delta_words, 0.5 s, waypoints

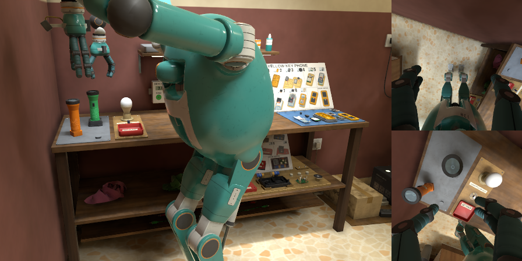R -433 239 1490, -1 100 0, 69 1 72, 68, tips 0 -43 146, 12 41 147, -12 42 147. L -332 132 923, 0 100 0, -48 0 88, 126, tips 0 75 145, 12 -74 147, -12 -74 147. Base. Camera 1221, 1 32 95, 100 -2 0

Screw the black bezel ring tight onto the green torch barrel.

done
